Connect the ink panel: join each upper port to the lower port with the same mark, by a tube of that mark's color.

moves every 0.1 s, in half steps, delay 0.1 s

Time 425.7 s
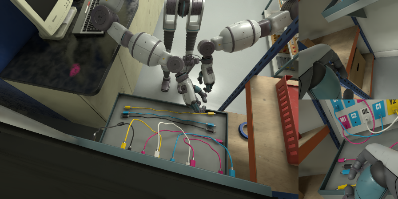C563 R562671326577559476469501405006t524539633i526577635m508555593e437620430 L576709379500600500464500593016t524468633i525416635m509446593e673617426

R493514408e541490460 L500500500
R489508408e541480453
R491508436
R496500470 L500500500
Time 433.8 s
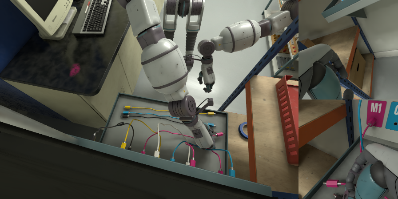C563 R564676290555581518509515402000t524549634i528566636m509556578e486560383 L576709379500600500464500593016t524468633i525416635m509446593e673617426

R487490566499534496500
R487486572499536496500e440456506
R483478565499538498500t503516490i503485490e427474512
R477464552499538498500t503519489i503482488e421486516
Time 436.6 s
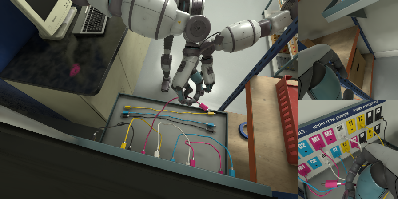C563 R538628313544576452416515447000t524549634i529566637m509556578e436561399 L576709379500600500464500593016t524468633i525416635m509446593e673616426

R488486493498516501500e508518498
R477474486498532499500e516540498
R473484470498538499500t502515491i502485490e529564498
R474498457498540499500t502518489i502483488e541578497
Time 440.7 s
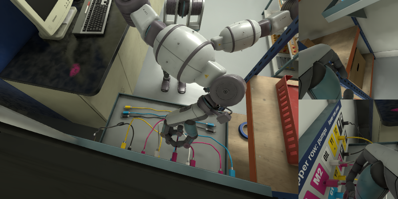C563 R518632272494578438408520534000t524549634i528566637m509556579e483578387 L576709379500600500464500593016t524468633i525416635m509446593e673617426

R498500494
R497500488
R496500487
R498500486
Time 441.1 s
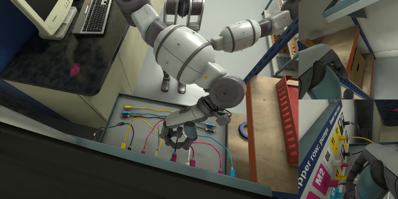C563 R518632270493578438408520534000t524549634i528566637m509556579e484578387 L576709379500600500464500593016t524468633i525416635m509446593e673617426

R498502486
R496500485t503515491i503485490
R493500483t504518490i504483489
R493500481t504520488i504480487
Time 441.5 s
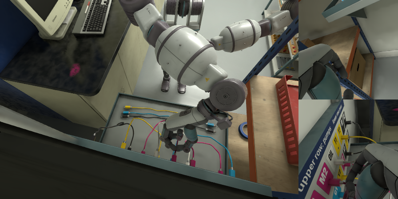C563 R518632268494578438408520534000t524549634i528566636m509556579e487577387 L576709379500600500464500593016t524468633i525416635m509446593e673617426

R492502479t504522486i505478485
R490502480t505525484i506476483
R488500480t505527481i506474480
R484500480
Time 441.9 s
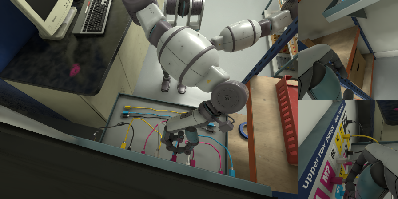C563 R519633267494578438408520534000t523549634i527566636m509556579e489577386 L576709379500600500464500593016t524468633i525416635m509446593e673617426

R483500476
hold
R482500474i506474481
hold
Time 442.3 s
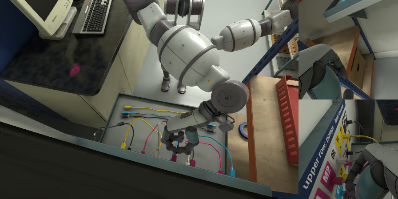C563 R519632267494578437408520534000t523549634i528566636m509556579e490577386 L576709380500600500464500593016t524468633i525416635m509446593e673617426

hold
R483502476
R484502480
R484502486
R485502492
R486504495
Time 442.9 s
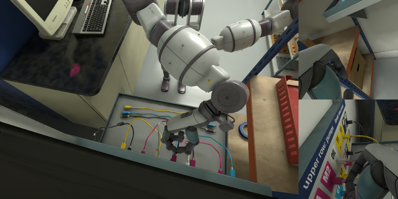C563 R519632267494578437408520534000t523549634i528566636m509556579e489577387 L576709379500600500464500593016t524468633i525416635m509446593e673616426

R489502499
R492500500
R495500504
R497500503
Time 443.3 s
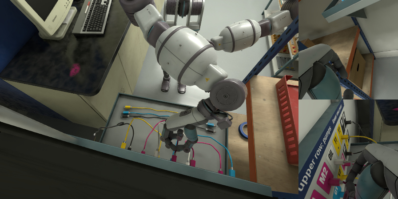C563 R518633269494578437408520534000t524549634i528566636m509556579e487578387 L576709379500600500464500593016t524468633i525416635m509446593e673616426

R496500501
hold
hold
R498500501
R499500502
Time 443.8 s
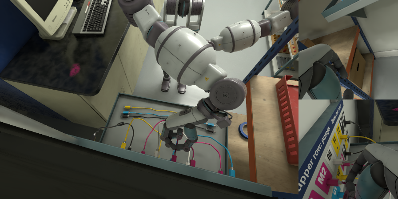C563 R518633269494578438408520534000t524549634i528566636m509556579e486578387 L576709379500600500464500593016t524468633i525416635m509446593e673617426

Rt505526483i506476482
Rt504522486i505479485m500500499
Rt504524485i505478484
Rt505526482i506476481
Rt505527482i506475481m500500501
Rt504517488i504484487m500499504
R498498499t501499496i500503496m500498509
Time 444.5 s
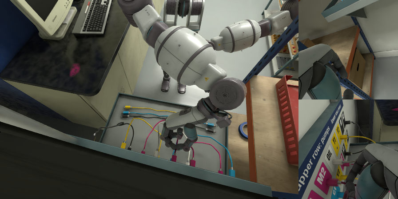C563 R518633269494578438408520534000t524549634i528566636m509556578e485578387 L576709379500600500464500593016t524468633i525416635m509446593e673617426

Rt501485499i498517499m500501510
R499498498t501482501i498519500m500501507
R499498498500500500500t500484502m500502504
Rt499494500i499505500m500499504
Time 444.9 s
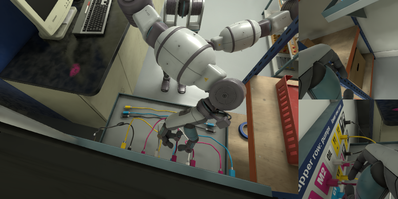C563 R518633269493578438408520534010t525537633i526580635m509556589e486578387 L576709379500600500464500593016t524468633i525416635m509446593e673617426

hold
Rt500501500i500499500
R500498500
hold
R501494502
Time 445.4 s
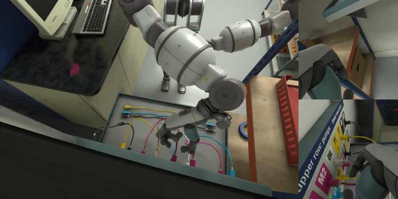C563 R518633269494578438408519534017t524532633i525584635m509555592e486578387 L576709379500600500464500593016t524468633i525416635m509446593e673617426

R504490505
R505482511
R510474520
R513466534500496500500
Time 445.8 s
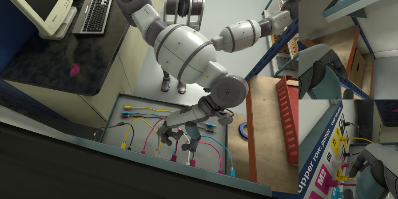C563 R518630271493578438408519534017t524532633i525584635m509555592e484578387 L576709379500600500464500593016t524468633i525416635m509446593e673617426

R521464546498490501500
R524470564498482501500e427504514
R528480577499472502500e414508520
R526490586497466503500e409512525
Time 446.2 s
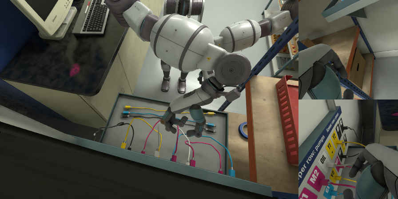C563 R523623282499577436405519525017t524532633i525584635m509555592e474579389 L576709379500600500464500593016t524468633i525416635m509446593e673617426

R529498590496462501500e413514530
R529498590496462501500e420510533
R531498589497462503500e427506530
R531502589497462503500e431506529
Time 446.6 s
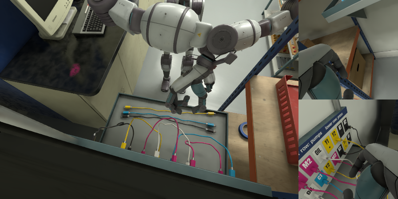C563 R529622300514575435402517499017t524532633i525584635m509555592e456581395 L576709379500600500464500593016t524468633i525416635m509446593e673616426

R531502589497460503500e436504530
R530500585496460501500e440500531
R528506579496462501500e446498529
R528522565496462501500e454508529
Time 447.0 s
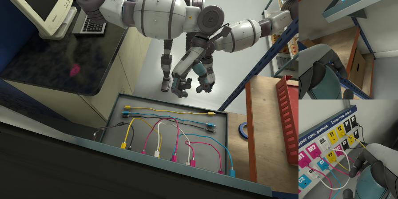C563 R536622318530573438405515471017t524532633i525584635m509555592e443581401 L576709379500600500464500593016t524468633i525416635m509446593e673616426

R529538546497462503500e463536537
R528554526497462503500e469548540
R526568511496462501500e470538535
R524574504494460502500e471522529
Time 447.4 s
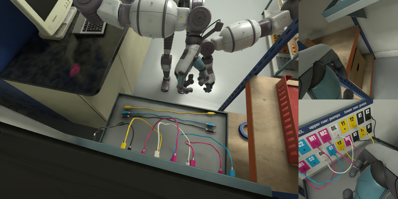C563 R542630327544572446416511447017t524532633i526584635m509555592e435587407 L576709379500600500464500593016t524468633i525416635m509446593e673616426

R523574502494460502500e476514525
R523574502494460502500e479514522
R525574501494460502500e484512519
R525576501494460502500e488514516
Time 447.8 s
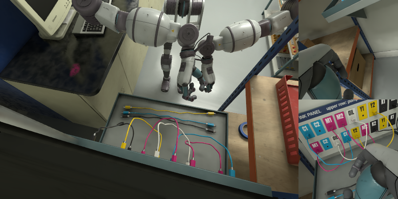C563 R548645328556571457434507425017t524532633i526584635m509555592e431590412 L576709379500600500464500593016t524468633i525416635m509446593e673616426

R525574501494460502500e493512512
R523576502495462504500e498512509
R522574498494462502500e503512503
R523572494496464501500e510510499
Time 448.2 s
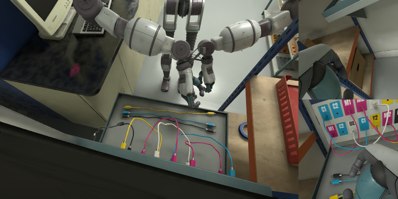C563 R554661329564571471457503410017t524532633i526584635m509555592e430593414 L576709379500600500464500593016t524468633i525416635m509446593e673617426

R519566485496468501500e517510493
R511550466496478501500
R500540448498486501500
R493528436
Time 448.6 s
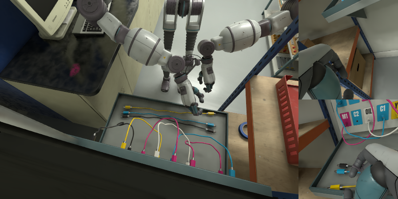C563 R558673325568571483475500403017t524532633i526584635m509555592e433595413 L576709379500600500464500593016t524468633i525416635m509446593e673616426

R488516435500498500500e529488476
R492510450
R495502468
R497504490
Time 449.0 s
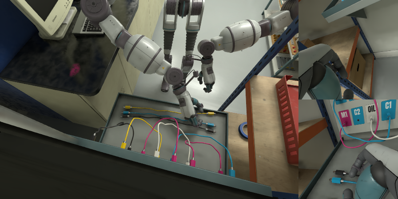C563 R556676313569571484478500403017t524532633i526584635m509555592e438593409 L576709379500600500464500593016t524468633i525416635m509446593e673616426

hold
hold
hold
hold
hold
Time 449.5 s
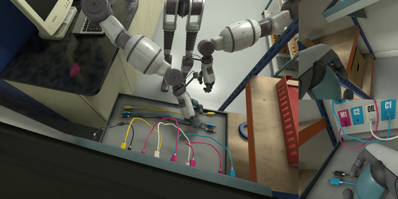C563 R556676312569571484477500403017t524532633i526584635m509555592e439594408 L576709379500600500464500593016t524468633i525416635m509446593e673616426

Rt500504500i500496500
R500500500
Rt500504500i501495500
Ri500496500
Rt500502500
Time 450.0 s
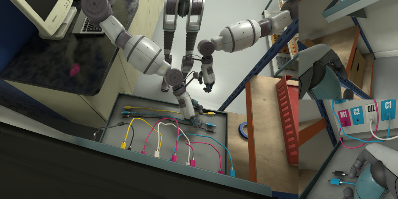C563 R556676312569571484477500403011t524535633i526580635m509555592e439594408 L576709379500600500464500593016t524468633i525416635m509446593e673616426

Rt500502500
Rt500499500i500499500
Rt500504498i501494498m500500498
Rt500501500i500500501m500500501
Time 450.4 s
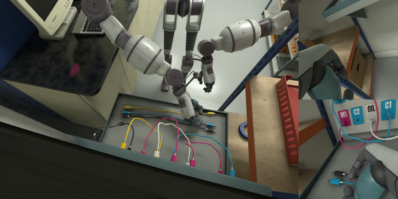C563 R556676312569571484477500403008t524537633i526577635m509555592e439594408 L576709379500600500464500593016t524468633i525416635m509446593e673616426

Rt500501500i500502501m500500501
Rt500500501
hold
hold
R507510488
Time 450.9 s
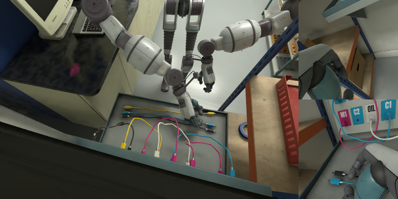C563 R556676312569571484477500403007t524539633i527577636m509555593e439594408 L576709379500600500464500593016t524468633i525416635m509446593e673616426

R514520475
R518530468
R516532469500502500500
R509530481
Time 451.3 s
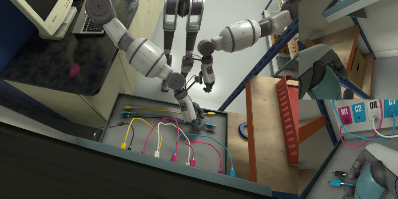C563 R558680308569571484477500403007t524539634i527578636m509555593e444596407 L576709379500600500464500593016t524468633i525416635m509446593e673616426

R503522495
R496516501
Ri499500500
R498514501
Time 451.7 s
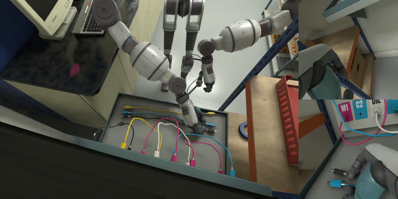C563 R560683306569571483477499403006t525539633i527577635m509554592e448599407 L576709379500600500464500593016t524468633i525416635m509446593e673616426

Rt498500500e499500498
hold
Rm500500501
Rt498501500i500499500
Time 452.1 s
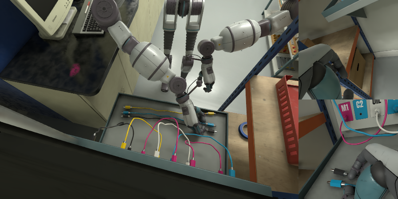C563 R560683306568571483477499403006t525539633i526577635m509554592e448598406 L576709380500600500464500593016t524468633i525416635m509446593e673617426

Rt499504500i501495500
hold
Ri500495500
Rt498503501i500496501
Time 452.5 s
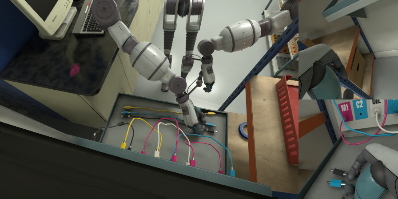C563 R560683306568571483477499403002t526542633i527574635m509554592e448598406 L576709380500600500464500593016t524468633i525416635m509446593e673617426

Ri500496501
Rt499503500i500501500
Rt499504500i500501500
Rt498504500
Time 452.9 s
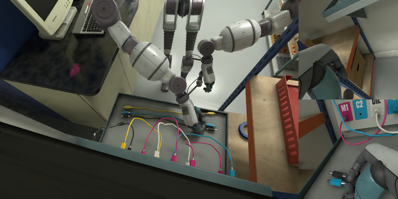C563 R560683306568571483477499403000t526544633i527571636m508554593e448598406 L576709380500600500464500593016t524468633i525416635m509446593e673617426

Rt498504500
Rt498504500
hold
Rt499503500
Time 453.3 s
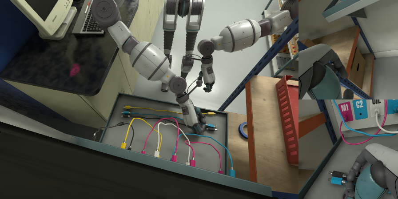C563 R560683306568571483477499403000t526548633i527571635m508554593e448598406 L576709379500600500464500593016t524468633i525416635m509446593e673617426

Rt499503500
Rt499504500
hold
hold
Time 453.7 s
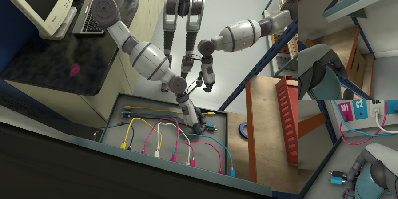C563 R560683306568571483477499403000t526550633i527572635m508554593e448598406 L576709379500600500464500593016t524468633i525416635m509446593e673617426

Rt499503498i501496498
Rt501513492i503486493m500500497
Rt502521486i504478487m500499496
Rt503523484i504477485m500500496
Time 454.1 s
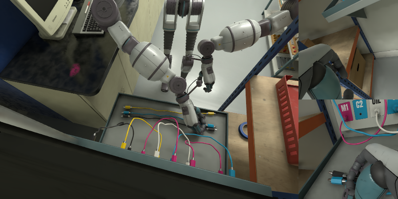C563 R560683306568571483477499403000t526552632i528570635m508554592e448598406 L576709379500600500464500593016t524468633i525416635m509446593e673617426

R499512502m500500496
Rm500500496
Rm500500496
Rm501500496
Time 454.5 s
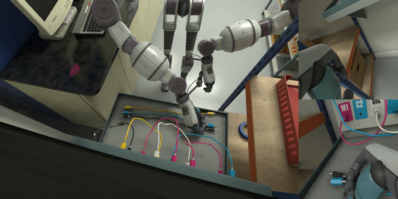C563 R560683305568571483477499403000t525553632i528570634m508555587e448598406 L576709379500600500464500593016t524468633i525416635m509446593e673617426

Rm501500496
R499502502m500500496
R499490502m500500496
R499476502m500501497
